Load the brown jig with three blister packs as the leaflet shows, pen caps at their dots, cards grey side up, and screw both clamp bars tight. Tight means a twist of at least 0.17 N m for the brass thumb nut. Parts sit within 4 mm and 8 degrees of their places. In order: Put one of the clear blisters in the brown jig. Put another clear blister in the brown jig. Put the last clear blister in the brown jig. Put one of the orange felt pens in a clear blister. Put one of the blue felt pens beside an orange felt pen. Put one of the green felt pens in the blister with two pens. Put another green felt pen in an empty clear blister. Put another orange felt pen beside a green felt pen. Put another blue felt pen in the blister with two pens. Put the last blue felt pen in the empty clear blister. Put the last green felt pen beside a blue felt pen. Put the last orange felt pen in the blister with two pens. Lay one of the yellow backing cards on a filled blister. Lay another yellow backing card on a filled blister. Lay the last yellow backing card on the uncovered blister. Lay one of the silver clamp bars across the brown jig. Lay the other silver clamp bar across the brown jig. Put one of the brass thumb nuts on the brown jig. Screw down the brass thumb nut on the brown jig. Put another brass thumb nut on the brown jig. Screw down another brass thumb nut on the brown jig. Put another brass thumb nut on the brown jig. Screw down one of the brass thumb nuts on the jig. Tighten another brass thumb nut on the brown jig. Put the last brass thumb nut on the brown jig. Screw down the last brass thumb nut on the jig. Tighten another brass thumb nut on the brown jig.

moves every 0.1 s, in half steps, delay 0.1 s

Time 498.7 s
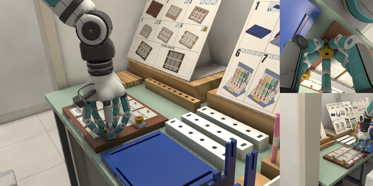C523 R473585399499600499466501594028t500478647i521493646m513518646r487518646l479493647e399452404

R498498500502396500500
R498498500502396500500
R498498498500420500500
R500498498500460500500
hold
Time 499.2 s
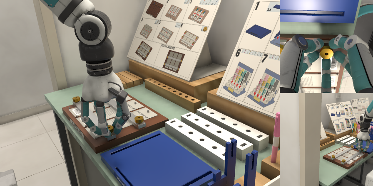C523 R472585399500600499405500532028t500478647i521493646m513518646r487518646l479493647e399452404

hold
hold
Rt500504499i498501500m498498500r502497500l504502499
R498498500500502498500t500506499i496502500m497497500r503496500l505502499
R498498500500506500500m497497500l505502500
R498498500500516500500t500502500i496501500m497496500r503496500l504501500
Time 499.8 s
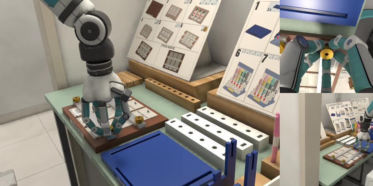C523 R473585399500600499404501527024t500481646i519494646m512517646r488516647l482494646e399452404

R498500498500550500500t500499500i501500500m497496500r500500499l499500500
R498500498500584500500t500503499i495502498m498497498r503496498l504501498
R500500498500600500500t500507496i491504495m495494495r505492495l509502495
R500498500500604500500t500510495i487505493m493492493r507489493l514503492
R500498500500604500500
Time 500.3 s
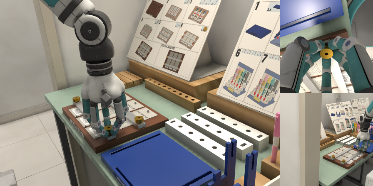C523 R472585399500600499432500573020t500482647i518494647m511515646r490515647l483495647e399452404

R500498500500604500500l513502494
R498498500500606500500i488503494r506491495l512502494
R498498500500608500500
R500498500500608500500
R500498500500608500500
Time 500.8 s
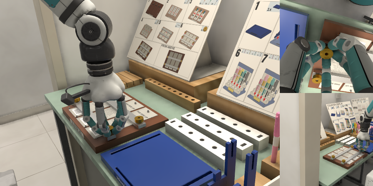C523 R472585399499600500523501597019t500483646i517494646m511514646r490514646l483495646e399452404

R498498500500608500500
R498498500500610500500m492493495l513501494
R500498500500610500500
R500496500500610500500
R500496500500608500500
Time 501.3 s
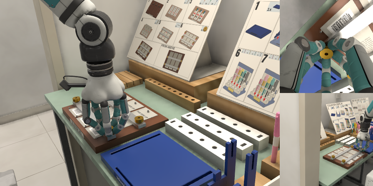C523 R472586399499600500595501532019t500483646i517494646m510514646r490514646l483495646e400453404

R500498500500608500500
R500498500500606498500
R500496500500606498500
R500496500500604500500
R500498500500604500500i489502494m494493495r507491494l514501493
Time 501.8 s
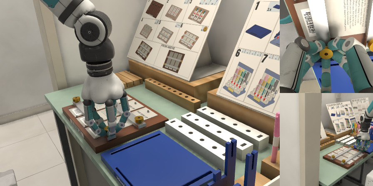C523 R472585399500600500579500438019t500483646i517494646m510514646r489514646l483495647e399452404

R500498500500604498500
R500496500500604498500
R500496500500604500500
R500496500500604500500
R500496500500604498500
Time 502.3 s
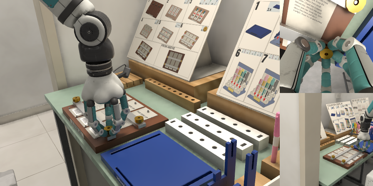C523 R472586399500600500494500400019t500483646i517494646m510514646r489514646l483494647e399452404

R500496500500604498500
R500496500500604498500
R500496500500606498500
R500496500500604500500
R500496500500580500500
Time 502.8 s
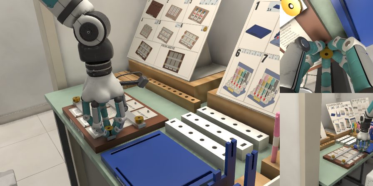C523 R472586399501600500414501449019t500483646i517494646m510514646r489514646l483495647e399452404

R500496498500540500500
Rm493494495l514500492
hold
hold
Rt500504498i494501497m496497498r503495497l507501497
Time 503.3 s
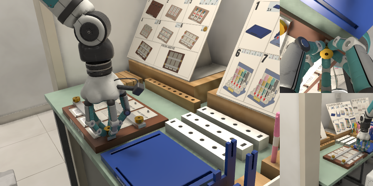C523 R472586399500600500401500483019t500483646i517494646m510515646r489514646l483494646e399452404

R500496500500498500500t500499500i500500501m500499500r501500500l500501500
R500496500500494500500i501500500m501500500r500501500l499500500
R498498500500484500500t500499500m501500500
R498498498500450498500t500499500i501499499m500500499r500500499l500499500
R498498498500416500500m501501500r500501500l499499500
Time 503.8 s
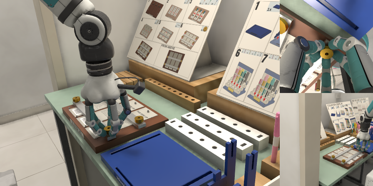C523 R473585399500600500403500477022t500482647i519494647m511516647r488516647l482494647e399452404

R498498498500400500500t500498500i502499500m502502499r499502499l498499500
R500500498500396500500t500498499
R498500498500396500500m501501500
R498498500500396500500t500499500m499500500l499500500
R498498500500396500500m499499501l499500500
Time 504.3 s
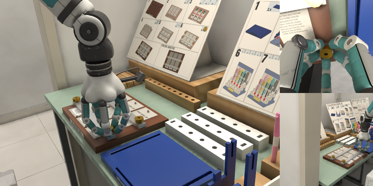C523 R473585399501600500455500411027t500479646i521493647m513518646r487517646l480493647e399452404

R500498498500396500500m500500501
R500500498502396500500t500499500
R500500498502396500500
R498498498500396500500
R498498500500396500500
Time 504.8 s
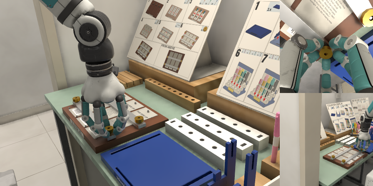C523 R473585399501600501548501413028t500478646i521493647m513518647r487517646l479493647e399452403

R498498500500396500500
R498498498500396500500
R498498498500394500500
R500498500500392500500
R500500500500392500500
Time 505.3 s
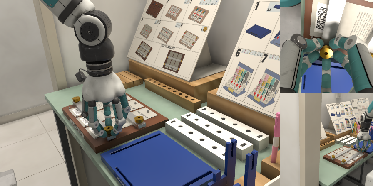C523 R472585399500600501600500491028t500478646i521493647m513518647r487517646l479493647e399452403

R498500498500392500500
R498498498500392500500
R498498500500392500500
R500498500500390500500
R500500500500390500500
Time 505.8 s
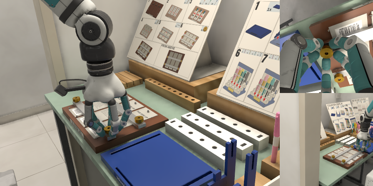C523 R472585399499600500561501579028t500478646i521493647m513518647r487517646l479493647e399452404

R498498500500392500500
R498498500500392500500
R498498498500392500500
R498500498500394500500
R498498498502396500500
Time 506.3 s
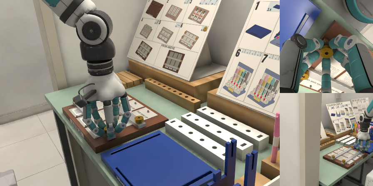C523 R472585399499600499465501594028t500478646i521493647m513518647r487517646l479493647e399452404

R498498500502396500500
R500498498500396498500
R500498498500422498500
R498498500500464500500
hold
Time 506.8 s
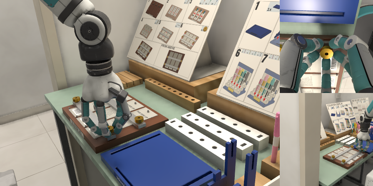C523 R472585399501600499405501531028t500478646i521493647m513518647r487517646l479493647e399452404

hold
Rm500499500r500501501
Rt500503501i496501500m498497500r502498501l504501500
R500498498500502500500t500504500i495502500m497496500r503497500l505502500
R500498498500506500500t500505500m497496500r503495500l505502500
R500500498500516500500t500506500i495502500m499499500r503495500l505502500
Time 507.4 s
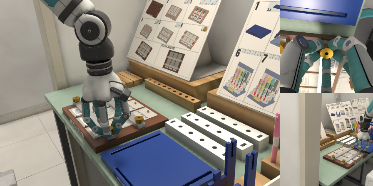C523 R472585399500600499404500529023t500481647i518494647m511516647r488516647l482494647e399452404

R498500500500550500500t500501499i497501498m498497498r502498498l503501498
R498500500500584500500t500504497i493503495m495493495r504494495l507502495
R498500498500600500500t500507495i488504493m492489493r507490493l511503493
R500498498500604500500t500509495i487505493m491489493r507489493l512503493
R500498500500606500500t500508496
